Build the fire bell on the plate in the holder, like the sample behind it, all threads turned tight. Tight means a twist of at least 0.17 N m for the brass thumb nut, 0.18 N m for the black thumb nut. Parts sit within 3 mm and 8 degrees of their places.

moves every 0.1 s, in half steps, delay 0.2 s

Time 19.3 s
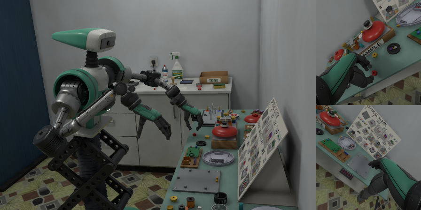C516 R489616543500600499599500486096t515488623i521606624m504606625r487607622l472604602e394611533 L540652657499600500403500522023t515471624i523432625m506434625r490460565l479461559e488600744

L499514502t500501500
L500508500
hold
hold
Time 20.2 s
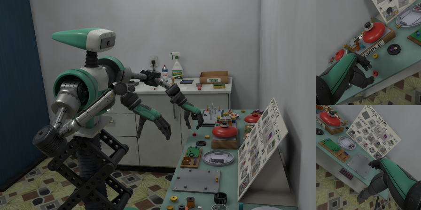C516 R489616543500600499599500486096t515488623i521606624m504606625r487607622l472604602e394611533 L540654657499600500403499523026t515473624i523433625m506433625r490460566l478461560e488600744

L499522502
L500510500
L500504500
hold
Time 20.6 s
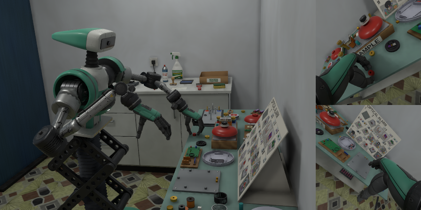C516 R489616543500600499599500486096t515488623i521606624m504606625r487607622l472604602e394611533 L540661657499600500403499523026t515473624i523433625m506433625r490460566l478461560e488603743

Lt500497500i501502500m500502500
Lt500495500i501504500m500504500
Li500504500
Lt500495500i500504500m500504500
Lt500495500i500504500m500504500
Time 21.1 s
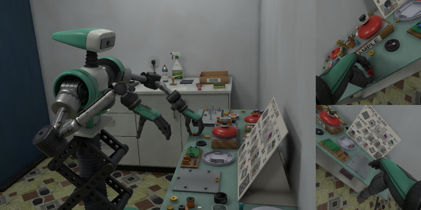C516 R489616543500600499599500486096t515488623i521606624m504606625r487607622l472604602e394611533 L540661657499600500403499523020t515470624i524436625m506436625r490460566l478461560e488603743

Lt500495500i500504500m500504500
Lt500497500i500505500m500504500
Lt500500499i499500500m500504500
Lt500497499i499501500m499500500
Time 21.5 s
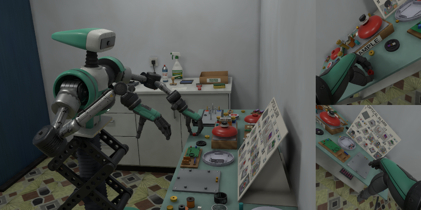C516 R489616543500600499599500486096t515488623i521606624m504606625r487607622l472604602e394611533 L540661657499600500403499523014t515468625i524439626m506440625r490460566l478461560e488603743

Lt501490498i499504499m500501499r500500499l500500499
Lt501485496i499507498m500503498r500500497l501500497
Lt502483495i499509497m500506497
Lr500500497l501499497
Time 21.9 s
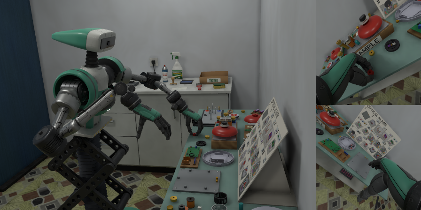C516 R489616543500600499599500486096t515488623i521606624m504606625r487607622l472604602e394611533 L540661657499600500403499523012t515466625i524439626m506440625r490460565l479461559e488603743

Lm500507497r500500497l501500497
Ll500500498
Lr500500497l500500498
hold
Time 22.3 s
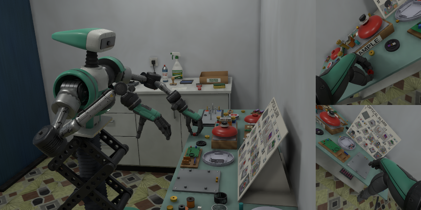C516 R489616543500600499599500486096t515488623i521606624m504606625r487607622l472604602e394611533 L540661657499600500403499523011t515466624i524440626m506441625r491460561l479461555e488603743

Lt501485495r500499497l500499498
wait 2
L501472503r499499498l500499498
L503444509e503474509
L513430535500492500500e496464524
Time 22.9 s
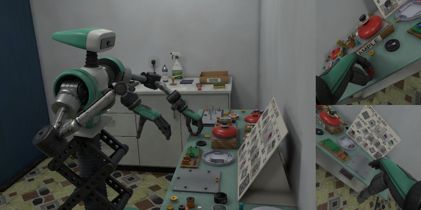C516 R489616543500600499599500486096t515488623i521606624m504606625r487607622l472604602e394611533 L540660657499600500403499522011t515466624i524440626m507441625r490459557l479459552e488602743

L522440565500484500500i498509497r500498499e483466539
L531458590500478500500e473474547
L535478603500476500500e466480552
L536488608500476500500e464480551
